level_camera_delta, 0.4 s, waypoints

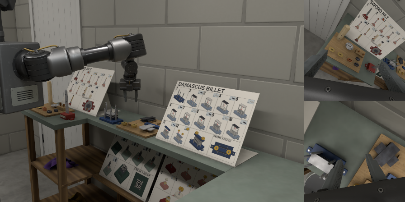R -113 358 1575, 1 95 31, 100 0 -3, 47. L -836 131 1723, 60 64 48, 79 -36 -50, 110. Base. Camera 1306, 0 23 97, 100 -1 0

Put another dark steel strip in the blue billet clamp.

R555519494520548495500 L500500500
